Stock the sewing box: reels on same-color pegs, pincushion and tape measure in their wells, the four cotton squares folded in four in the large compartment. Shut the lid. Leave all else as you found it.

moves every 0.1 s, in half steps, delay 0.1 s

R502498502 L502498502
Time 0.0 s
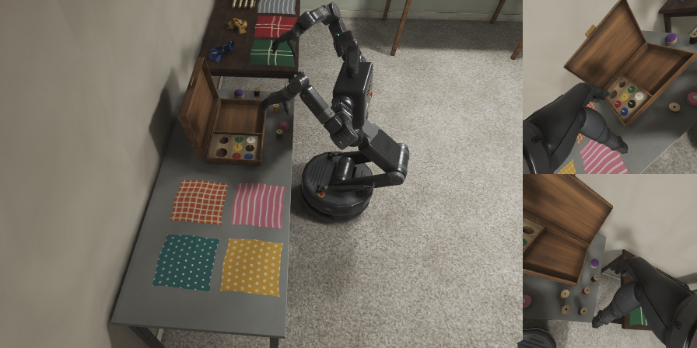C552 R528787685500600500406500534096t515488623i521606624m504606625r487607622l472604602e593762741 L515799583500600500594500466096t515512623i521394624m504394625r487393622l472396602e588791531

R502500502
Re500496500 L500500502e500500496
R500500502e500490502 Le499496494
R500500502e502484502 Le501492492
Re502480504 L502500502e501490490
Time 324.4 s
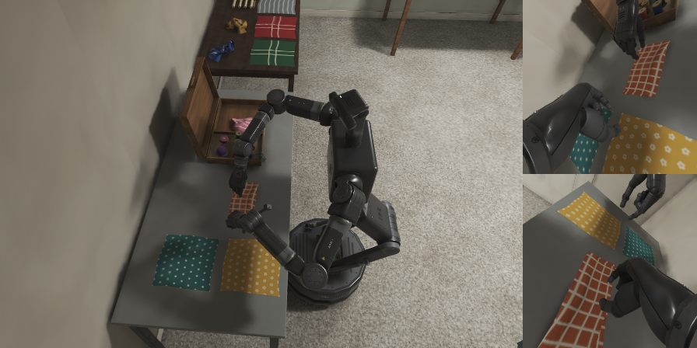C552 R472864508500600500478500402022t515521624i515573625m507544574r490540566l478540559e516797595 L472847449499600500566500425022t515479625i515428626m507456574r490460566l479461559e543820381

R507530493500488500500
R507534491500486500500 L502498502
R507540493500488500500e494524482
R506542495500490500500
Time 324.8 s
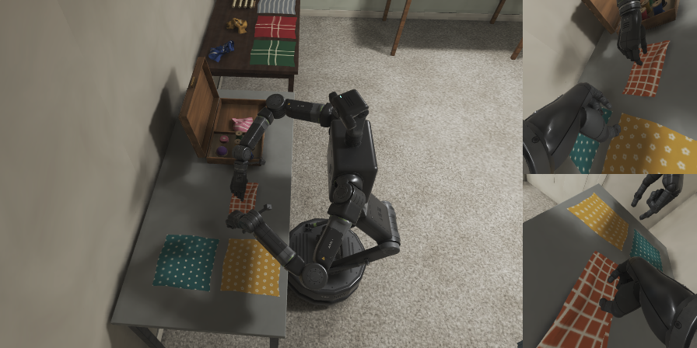C552 R473871506500600501487501401022t515521624i515573625m507544574r490540566l478540559e515803592 L472847448499600500566500425022t515479625i515428626m507456574r490460566l479461559e543820381

R504540498
R502534500
R502524502
R502514502
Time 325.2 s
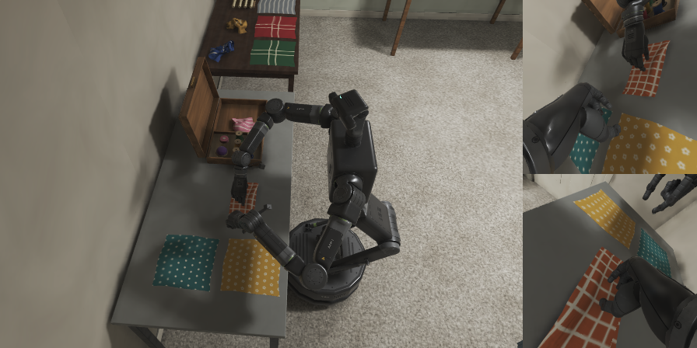C552 R473879506501600501490501401022t515521624i515573625m507544574r490540566l478540559e515807590 L472847448499600500566500425022t515479625i515428626m507456574r490460566l479461559e543820381

R502504502
hold
hold
R502500502
R502502502
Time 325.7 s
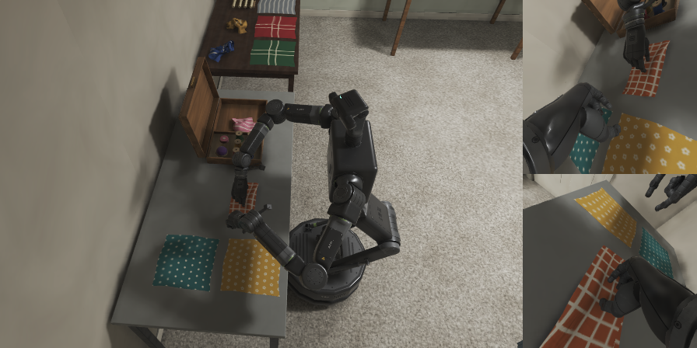C552 R473880506500600501490501401022t515521624i515573625m507544574r490540566l478540559e515808590 L472847448499600500566500425022t515479625i515428626m507456574r490460566l479461559e543820381

R502504502
R502504502
R502504502
R500504502
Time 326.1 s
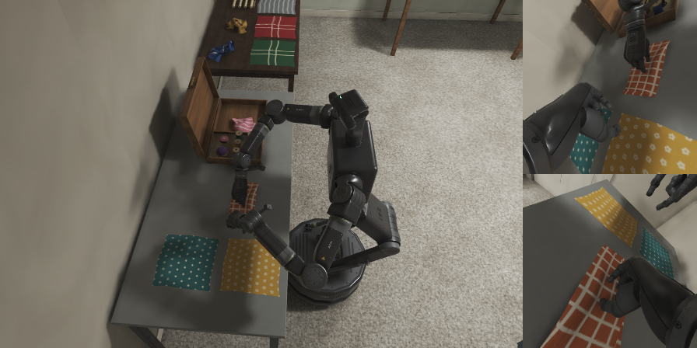C552 R473881506500600501490501401022t515521624i515573625m507544574r490540566l478540559e515809590 L472847448499600500566500425022t515479625i515428626m507456574r490460566l479461559e543820381

R500504500
R502502500
R502504502
Rt500500501i499501501
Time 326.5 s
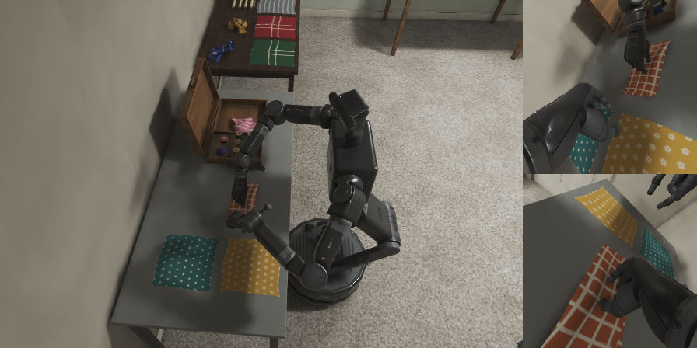C552 R473882506500600500490500401022t515521624i516572625m507544574r490540566l478540559e515809590 L472847449499600500566500425022t515479625i515428626m507456574r490460566l479461559e543820381

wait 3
Rt501500500
Ri500502500
hold
hold
Ri499503500
hold
Rt500503500i499498500
R502504504t500506500i500495500
hold
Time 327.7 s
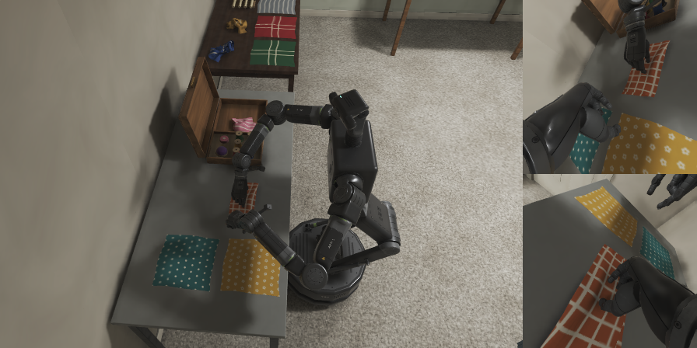C552 R473881505500600501490501401021t515522625i514572625m507543574r490540566l478540559e515809590 L472847448499600500566500425022t515479625i515428626m507456574r490460566l479461559e543820381

R502502504t500506500i500494500
Rt500506500i500494500
Rt500506500i500494500
Rt500506500i501494500
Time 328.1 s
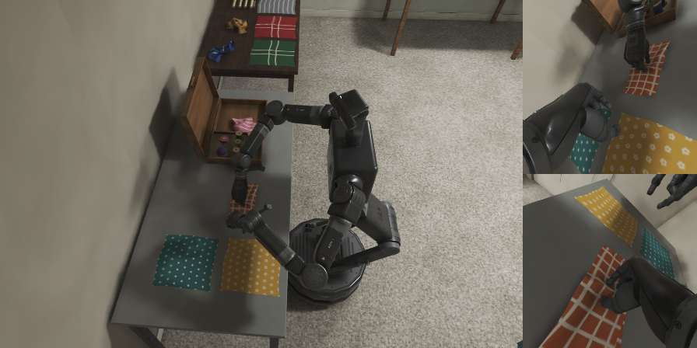C552 R473881506500600501490501401012t515528625i515565626m507543574r490540566l478540559e515809590 L472847448499600500566500425022t515479625i515428626m507456574r490460566l479461559e543820381

Rt500506500i501494500
Rt500507499i501494500
Rt500508499i500494500
Rt500508499i500493500
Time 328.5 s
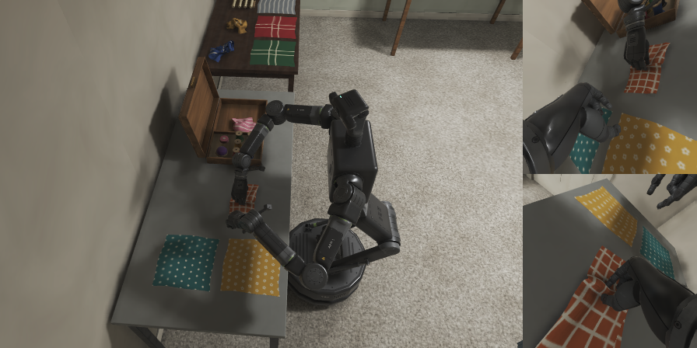C552 R473881505500600501490501401001t515535625i516558626m507543574r490540566l478540559e515809590 L472847448499600500566500425022t515479625i515428626m507456574r490460566l479461559e543820381

Ri501493500
Rt500505500i501492499
Rt500505500i501492498
Rt500506500
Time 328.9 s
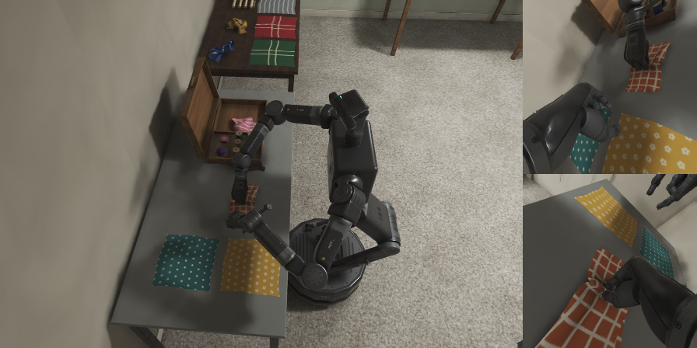C552 R473881506500600501490501401000t515538625i516554626m507543574r490540566l478540559e515809590 L472847448499600500566500425022t515479625i515428626m507456574r490460566l479461559e543820381

Rt501508497i502491497
Rt502519492i503480492m500500498r500500498l501500498
R502502504t504529487i506470486m500500497r500500497
Rt504531486i505468484m500500497l501500497
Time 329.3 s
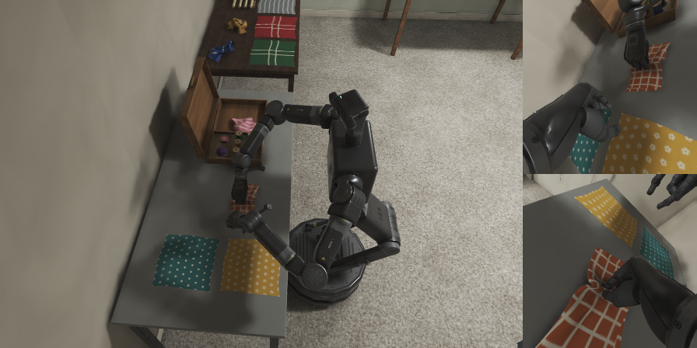C552 R473881506500600501489501401000t515539625i520552626m507544572r490540564l479540558e515809590 L472847449499600500566500425022t515479625i515428626m507456574r490460566l479461559e543820381

R504502502m500500497r500500497
Rm500500497r500500497l500500498
Rm500500497r500500497l500500498
Rm500500497r500500497l500500498
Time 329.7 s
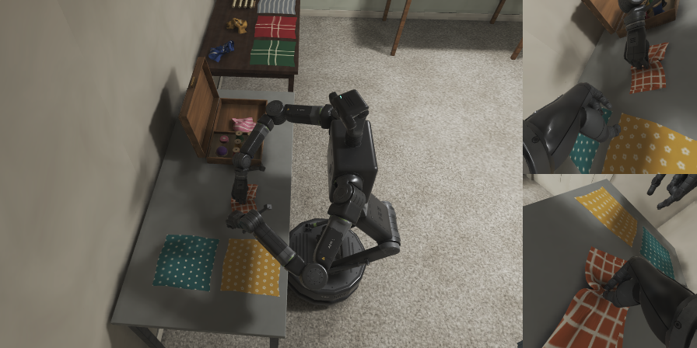C552 R473881506500600501490501401000t513539625i516552626m507544568r490540561l479540555e515809590 L472847449499600500566500425022t515479625i515428626m507456574r490460566l479461559e543820381

Rm500500497l500501498
Rm500500497r500501497l500501498
Rm500500497l500501498
R502496502m500501498l500501498
